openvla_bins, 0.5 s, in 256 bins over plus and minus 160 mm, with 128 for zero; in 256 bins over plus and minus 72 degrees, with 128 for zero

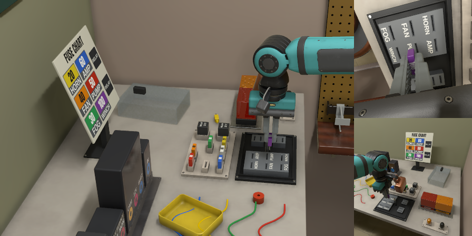R 238 48 1416, 4 86 50, -98 -6 18, 8. Base. Camera 864, -4 -86 -51

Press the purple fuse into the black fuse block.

139 143 138 128 128 128 0 128 128 128
